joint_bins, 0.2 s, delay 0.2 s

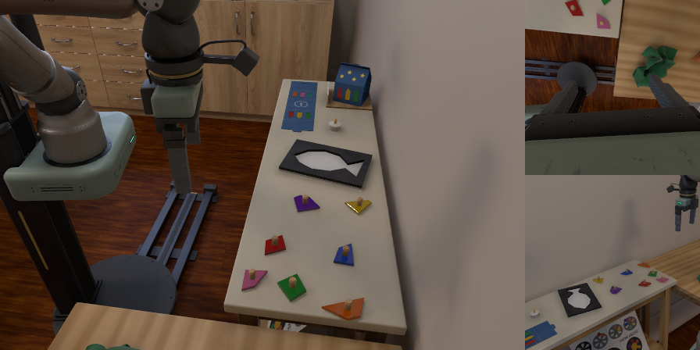R joints -87 -45 -99 79 -44 91 -17, 397 -406 306, 0 0 -100, 0 -100 0, 110. Torso joints 476. Base. Camera 486 -872 621, 3 80 -60, 100 -3 0

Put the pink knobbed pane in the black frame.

128 128 128 128 128 128 128 255 128 121 105 149
